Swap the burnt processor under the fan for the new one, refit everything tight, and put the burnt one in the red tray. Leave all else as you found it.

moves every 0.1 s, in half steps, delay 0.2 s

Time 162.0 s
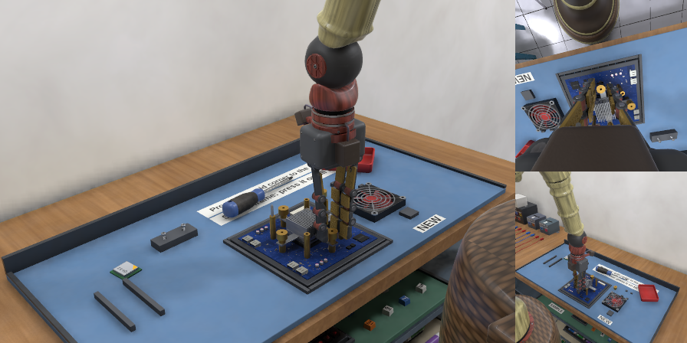C525 R525630468500600500410500456024e558466436

R503496500498614501500
R503498500500614500500
R503498500500614500500
R503496500500614500500
R504496499498614501500
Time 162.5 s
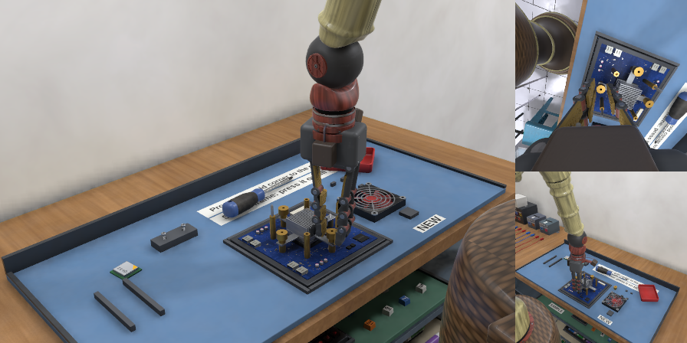C525 R525630468500600500422500563024e558466436

R504496499498614501500
R504498499500614500500
R503498500500614500484
R502498499500614500500
R502496499498606501500
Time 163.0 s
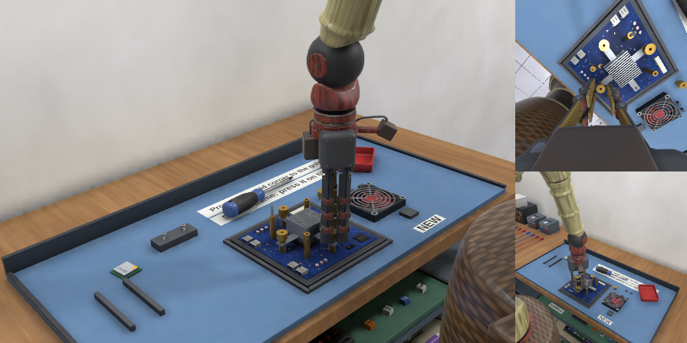C525 R526630468500600500505500600024e559466436

R502496499498568501500
R503496500500526500500
R503496500
hold
hold
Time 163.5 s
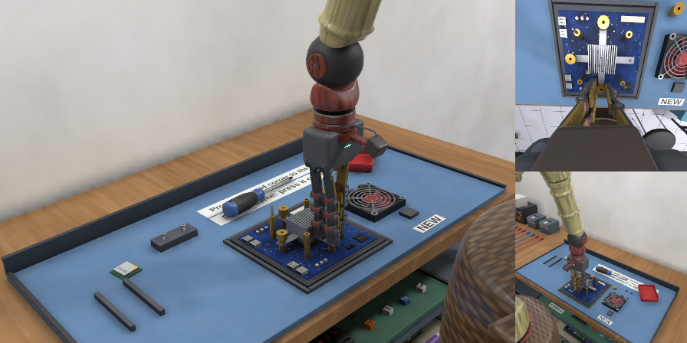C525 R526630468500600500570500572017e558466436

hold
R503496500501454502500
R503496500501408502500
R503496500500388500500
R503496500502386499500
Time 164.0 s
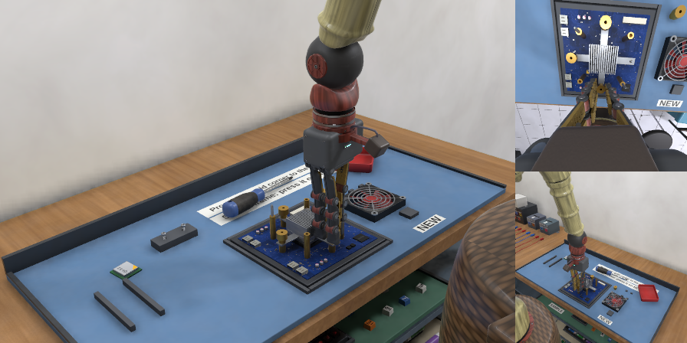C525 R526630468500600500560500580016e559466436

R502496499502386499500
R502496499502386499500
R502496499503386500500
R502496499501386502500
R502496499500386500500
